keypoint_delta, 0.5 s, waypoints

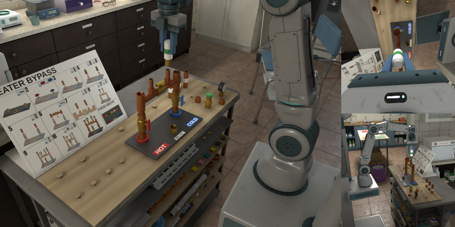R -1 372 908, 0 100 0, 80 0 -60, 28. Base. Camera 696, 1 58 82, 100 -2 0

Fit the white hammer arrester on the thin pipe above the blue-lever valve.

R499505499522499481477499515 B500500500
